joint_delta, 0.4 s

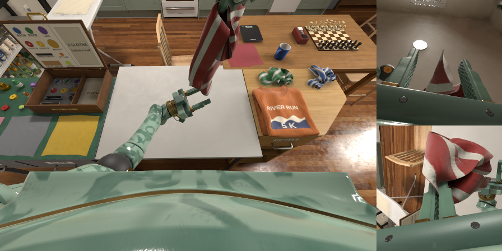R joints 102 26 -77 111 113 -124 10, 468 -73 1403, 57 0 -82, -75 -41 -52, 2. L joints 21 -7 -14 49 141 -81 -100, 463 -64 1095, 27 -91 30, 96 29 2, 60. Torso joints 558. Base. Head 0 63. Camera 81 0 1576, 45 0 -89, 0 -100 0

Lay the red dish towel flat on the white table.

R500500500500500500500498 L511487499490489513495500 B500500500
